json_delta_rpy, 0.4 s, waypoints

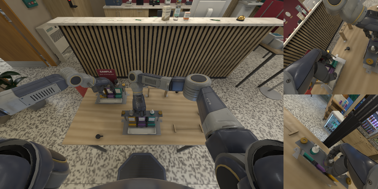R 406 1 157, 0 0 -100, -99 -17 0, 31, tips 15 23 124, 24 69 126, 7 69 126, -10 40 66, -22 39 59. L 498 221 244, 0 0 -100, -82 57 0, 41, tips 15 -19 124, 24 -75 126, 6 -75 126, -10 -40 66, -21 -39 59. Base. Head 0 52. Camera 109 2 720, 61 0 -79, 0 -100 0

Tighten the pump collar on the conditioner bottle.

{"right": {"position": {"x": -0.9, "y": -0.2, "z": -0.8}, "rotation": {"roll": -0.1, "pitch": 0.0, "yaw": -22.4}, "grip": 0.14, "thumb": {"thumb_x": 2.2, "thumb_y": 24.0, "thumb_z": -6.9}, "index": {"index_x": -1.5, "index_y": -11.0, "index_z": -2.9}, "middle": {"middle_x": -1.1, "middle_y": -11.0, "middle_z": -4.2}, "ring": {"ring_x": 0.0, "ring_y": 0.0, "ring_z": -2.5}, "little": {"little_x": 1.0, "little_y": 0.0, "little_z": -3.0}}, "left": {"position": {"x": 0.1, "y": -0.1, "z": 0.0}, "rotation": {"roll": 0.1, "pitch": 0.0, "yaw": 0.0}, "grip": 0.43, "thumb": {"thumb_x": 0.6, "thumb_y": 0.8, "thumb_z": 0.0}, "index": {"index_x": 0.0, "index_y": 0.2, "index_z": 0.0}, "middle": {"middle_x": 0.0, "middle_y": 0.1, "middle_z": 0.0}, "ring": {"ring_x": -0.1, "ring_y": -0.7, "ring_z": -0.6}, "little": {"little_x": 0.3, "little_y": 0.0, "little_z": 0.0}}, "base": {"forward": -0.1, "left": 0.1, "turn_left": 0.0}}
